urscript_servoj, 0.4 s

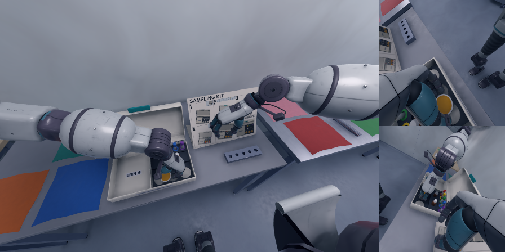R joints 117 83 -117 133 103 -48 -34, 426 -255 214, -1 0 -100, 25 97 -1, 34, tips 21 31 153, 30 85 155, 5 85 155. L joints 98 31 -118 130 65 -63 15, 362 36 54, 1 50 -87, -1 87 50, 58, tips 21 -19 154, 30 -97 155, 6 -97 155. Torso joints 547. Base. Head -14 50. Camera 131 -19 672, 62 -15 -77, -24 -97 0
servoj([2.0421, 1.4474, -2.0470, 2.3237, 1.7990, -0.8326, -0.5956]) # right
rq_move(182) # right
set_thumb([0.021, 0.031, 0.153]) # right
set_index([0.030, 0.085, 0.155]) # right
set_middle([0.005, 0.085, 0.155]) # right
servoj([1.7168, 0.5482, -2.0548, 2.2757, 1.1347, -1.1023, 0.2610]) # left
rq_move(130) # left
set_thumb([0.021, -0.019, 0.154]) # left
set_index([0.030, -0.097, 0.155]) # left
set_middle([0.006, -0.097, 0.155]) # left
set_torso([0.547])
set_base([0.000, 0.000, 0.0000])
set_head([-0.2436, 0.8731])

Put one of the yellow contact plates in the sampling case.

servoj([2.0415, 1.4482, -2.0472, 2.3236, 1.7998, -0.8317, -0.5973]) # right
servoj([1.7233, 0.5199, -2.0545, 2.2636, 1.1614, -1.1350, 0.2687]) # left
set_head([-0.2450, 0.8726])
